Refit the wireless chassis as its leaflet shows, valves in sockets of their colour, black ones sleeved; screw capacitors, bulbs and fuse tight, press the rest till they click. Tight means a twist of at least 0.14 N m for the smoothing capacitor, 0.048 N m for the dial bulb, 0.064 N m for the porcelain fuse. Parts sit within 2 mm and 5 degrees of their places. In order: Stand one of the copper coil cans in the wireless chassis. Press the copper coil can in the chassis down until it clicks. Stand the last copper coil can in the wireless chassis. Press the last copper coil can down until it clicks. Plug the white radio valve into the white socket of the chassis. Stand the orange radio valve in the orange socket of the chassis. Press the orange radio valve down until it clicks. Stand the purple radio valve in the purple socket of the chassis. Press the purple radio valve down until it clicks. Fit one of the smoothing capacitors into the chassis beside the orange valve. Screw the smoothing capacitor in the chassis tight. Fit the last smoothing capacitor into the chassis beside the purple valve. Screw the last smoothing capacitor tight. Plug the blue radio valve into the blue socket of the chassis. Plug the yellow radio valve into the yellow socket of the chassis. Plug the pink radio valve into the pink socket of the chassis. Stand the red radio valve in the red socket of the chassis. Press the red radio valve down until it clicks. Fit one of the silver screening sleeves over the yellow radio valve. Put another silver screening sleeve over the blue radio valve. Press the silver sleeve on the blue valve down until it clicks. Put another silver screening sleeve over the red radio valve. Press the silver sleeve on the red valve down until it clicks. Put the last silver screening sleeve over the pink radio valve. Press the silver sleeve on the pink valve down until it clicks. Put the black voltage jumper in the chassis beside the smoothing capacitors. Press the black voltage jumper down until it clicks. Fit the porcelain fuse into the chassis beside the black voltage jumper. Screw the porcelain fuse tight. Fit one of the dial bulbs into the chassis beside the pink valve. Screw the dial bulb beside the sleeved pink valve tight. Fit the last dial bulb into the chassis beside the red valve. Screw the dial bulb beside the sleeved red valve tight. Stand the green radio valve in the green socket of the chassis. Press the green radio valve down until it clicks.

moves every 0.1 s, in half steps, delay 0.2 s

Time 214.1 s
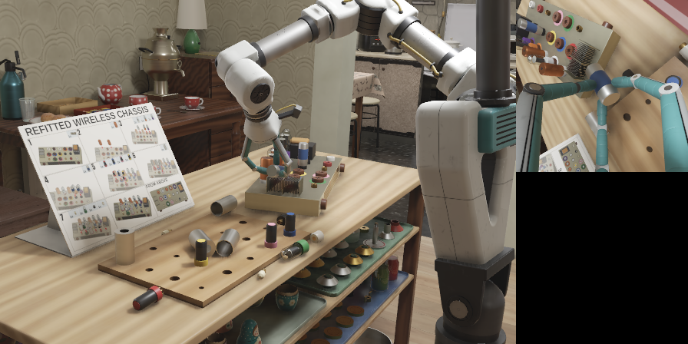C516 R515597610521577561475564427026t500484698i519511699m482510699e567504612

B519467500
Rt501501499 B515474500
Rt501501499 B511481500
Rt501501500 B507489500
Rt501500500
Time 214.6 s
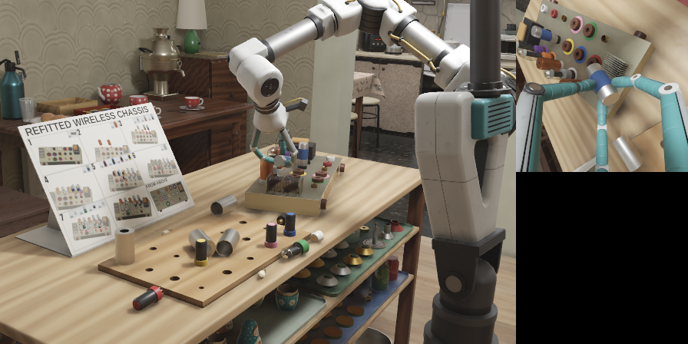C516 R519597631521577561475564428026t500484697i519511699m482510699e571504630

Rt501500500
Rt501501500
Rt501501500
Rt501501500
Rt501501500
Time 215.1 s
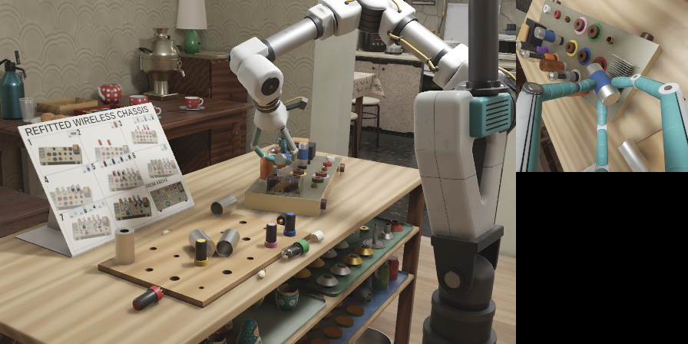C516 R519597632521576561475565428026t500484698i519511699m482510699e571504631

Rt501501500
Rt501501500
Rt501501500
Rt501501500
Rt501501499
Rt501501499
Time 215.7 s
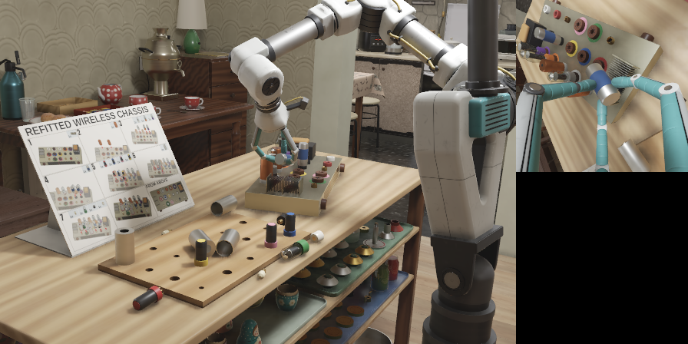C516 R520597632521577561475564428026t500484698i519511699m482510699e572504632

Rt501500500
R500496497t501500500
R500476497t501500500
R501450499499500504500t501501500
R504416504496502510500t501501500
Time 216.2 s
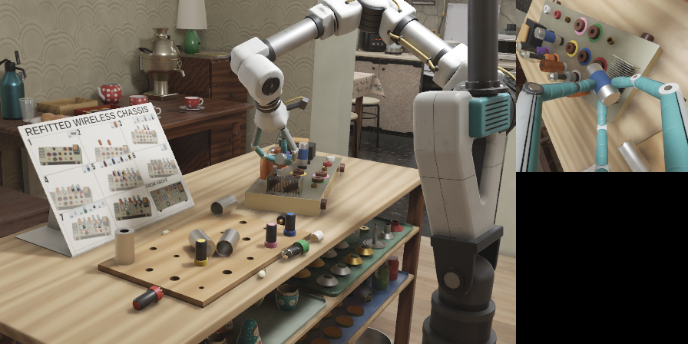C516 R519597632521577561475564428026t500484697i519511699m482510699e572503632

R511396515492504517500t501501500
R516396536489508525500t501501500
R523412561485510532500t501501500
R535436596478514542500t501501500
R546456628470518551500t501501500
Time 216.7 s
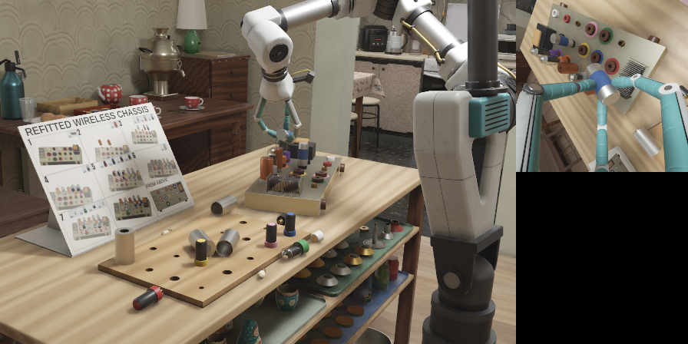C516 R521579637513582556465556425026t500484698i519511699m482510699e587495637

R553472653465522557500t501501500e713552611
R558484665459524557500t501501500e715578599
R560494670456524557500t501501499e705598580
R558502671453526555500t501501499
R558510671450526552500t501501500
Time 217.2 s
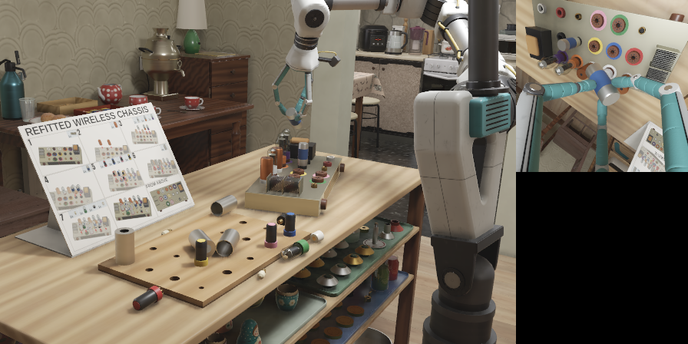C516 R529573665486593533439518423026t500484698i519511699m482510699e627505658

R557518673447526549500t501500500
R558532671444526547500t501501500
R557548664444526544500t501501500
R551570646447522538500t501501500e538592515
R542592621452520532500t501501500e515578513
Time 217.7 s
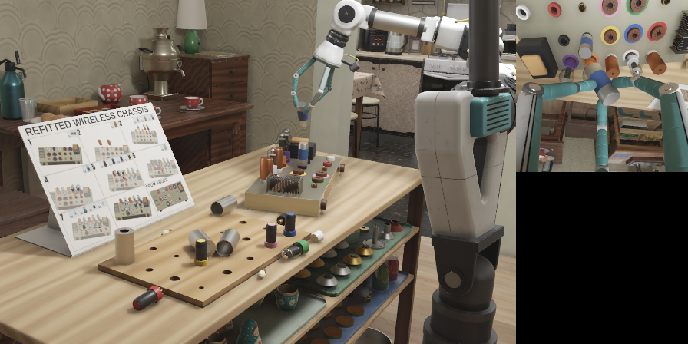C516 R538577698457590502428468438026t500484698i519511699m482510699e652529665

R528608585462514525500t501501500
R518612554474510517500t501501500
R510598525485506511500t501501500
R506576508t501501499
R503546500t501501499
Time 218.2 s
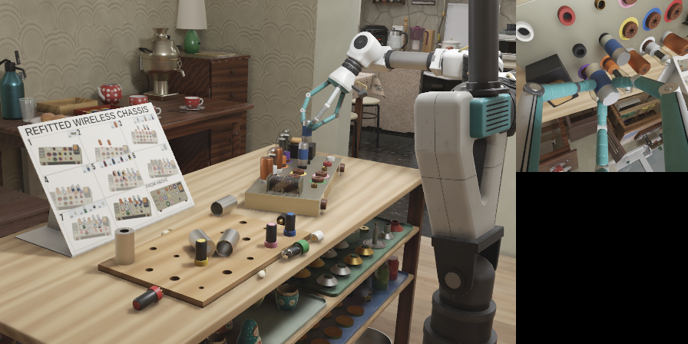C516 R543597715443580484431442457026t500484698i519511699m482510699e654543667

Rt501501500
Rt501501500
Rt501501500
Rt501501500
Rt501501500
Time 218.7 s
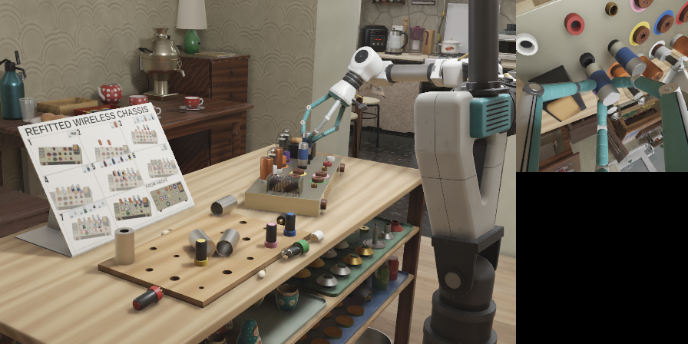C516 R544603715442580484431441458026t500484698i519511699m482510699e654545667

Rt501501500
R501498496t501501500
R503496494t501501500
R504496493t501501500
Rt501501499
Rt501501499
Rt501501500
Rt501501500
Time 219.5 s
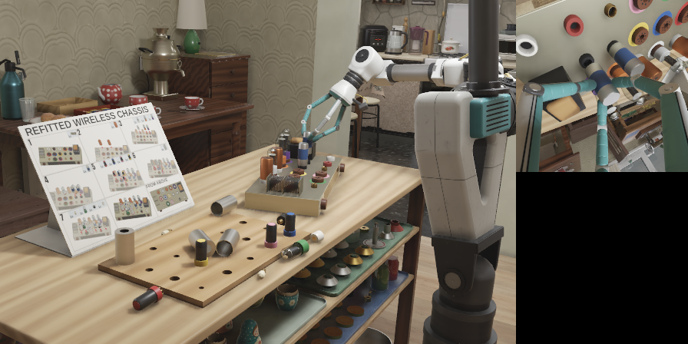C516 R544602715442580484431441458026t500484697i519511699m482510699e655545667

Rt501501500
Rt501501500
R498506496t501501500
R498512496t501501500
R498518496t501501500
R498520496t501501500
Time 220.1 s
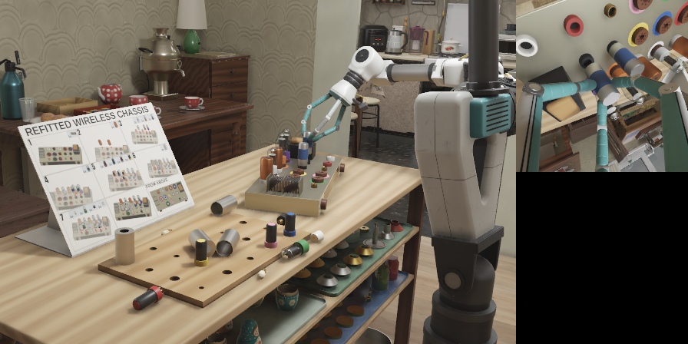C516 R544603715442580484431441458026t500484698i519511699m482510699e655545667

R500518497t501501500
R500518497t501501499
Rt501501499
Rt501501500
Rt501501500i474495491
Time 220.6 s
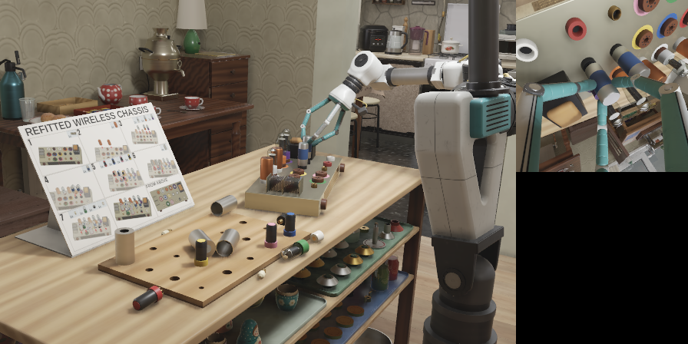C516 R544607715442580484431441458026t500484697i519511699m482510699e655547667

Rt501501500i475495491
Rt501501500
Rt501501500
Ri487498497m511498497
Rt500500499i500500501m501500500
Rt500499500i501501500m499501500
Rt500498500i501501500m499501500
Rt500497500i501501499m499501499
Rt500497501i502502500m498502500
Rt500491501i505503500m494504500
Rt500491502
Rt500493501i503501500m497502501
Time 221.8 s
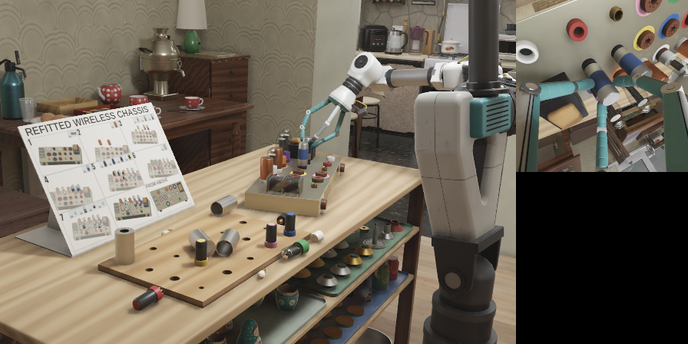C516 R544607715442580484431441458036t500479698i523513699m478513699e655547667

Rt500497501
R498500496503500494500t500498500
R497496494505500486500
R491492492510500471500
R487488491513500455500
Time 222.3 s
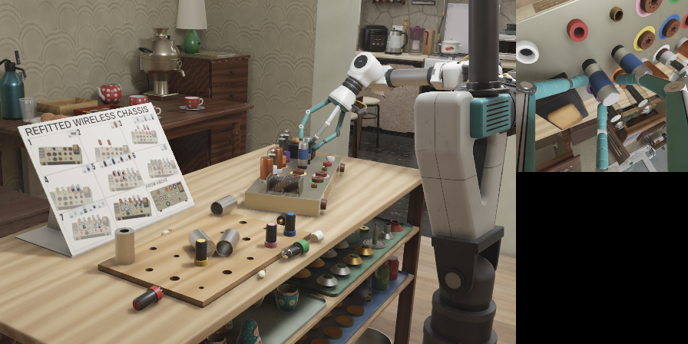C516 R544607715444581484430443457046t500471699i526514699m475515700e654546668

R481486488516502444500m501499500
R480484490517502437500t500509498i488494497m512493497
R480486490517502440500t500502500i499500500m502499500e369430495
R484486491516502447500t500504499i495497499m506497498
R488490492513500455500t500515496i483490495m518490494
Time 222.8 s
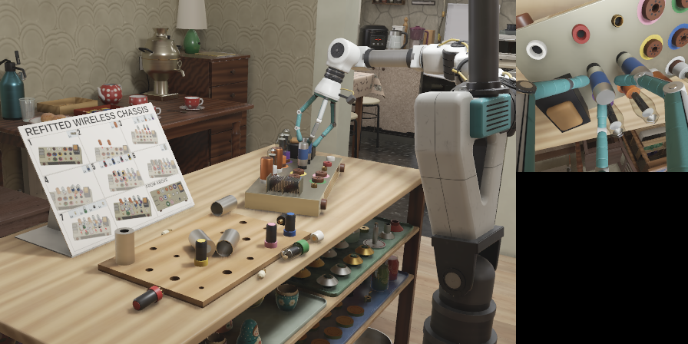C516 R542606714475597493415475454032t500476698i519511698m481511698e635535669

R491492492511500464500t500500501i501500501m498501501
R494496495507500474500m494503502
R497496494505500486500t500494502i507504502m493504502
Rt500512496i484491495m516491495
Rt500528490i465480485m535479485
